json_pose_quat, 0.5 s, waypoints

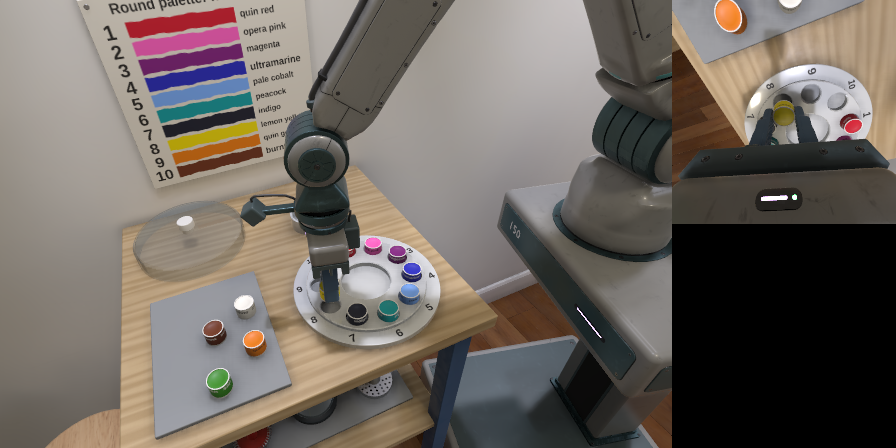R 507 13 882, 0 0 -100, 0 -100 0, 29. Base. Camera 531 412 1317, -8 -78 -63, -99 15 -6
{"arm": {"position": [0.507, 0.013, 0.882], "rotation": [0.001, -1.000, -0.002, -0.002], "gripper": 0.029}, "base": [0.000, 0.000, 0.000]}

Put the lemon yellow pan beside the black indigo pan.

{"arm": {"position": [0.507, 0.015, 0.862], "rotation": [0.001, -1.000, -0.001, -0.002], "gripper": 0.026}, "base": [-0.001, 0.000, 0.000]}
